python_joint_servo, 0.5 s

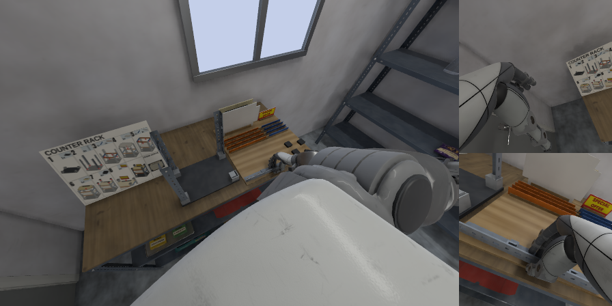R joints -45 60 -12 109 4 -12 73, 270 -521 861, 8 25 -97, 96 -29 1, 18, tips 16 34 134, 24 67 136, 7 67 135, -11 68 131. L joints 44 95 -9 120 90 -87 42, 536 442 1433, 0 0 -100, -100 0 0, 104, tips 9 10 133, 25 -112 135, 7 -113 135, -11 -113 131. Torso joints 900. Base. Head -42 53. Camera 107 -49 1590, 45 -40 -80, -67 -74 0
right.servo_j([-0.789, 1.049, -0.208, 1.907, 0.063, -0.209, 1.273])
right.gripper.move(0.018)
right.move_thumb(0.016, 0.034, 0.134)
right.move_index(0.024, 0.067, 0.136)
right.move_middle(0.007, 0.067, 0.135)
right.move_ring(-0.011, 0.068, 0.131)
left.servo_j([0.774, 1.654, -0.150, 2.095, 1.568, -1.520, 0.731])
left.gripper.move(0.104)
left.move_thumb(0.009, 0.010, 0.133)
left.move_index(0.025, -0.112, 0.135)
left.move_middle(0.007, -0.113, 0.135)
left.move_ring(-0.011, -0.113, 0.131)
torso.move(0.900)
base.move(0.000, 0.000, 0.000)
head.move(-0.732, 0.927)

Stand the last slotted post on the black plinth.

right.servo_j([-0.789, 1.050, -0.210, 1.906, 0.065, -0.209, 1.274])
right.gripper.move(0.000)
right.move_thumb(0.017, 0.041, 0.134)
right.move_index(0.024, 0.057, 0.136)
right.move_middle(0.007, 0.058, 0.136)
right.move_ring(-0.011, 0.059, 0.131)
left.servo_j([0.775, 1.654, -0.150, 2.095, 1.568, -1.520, 0.731])
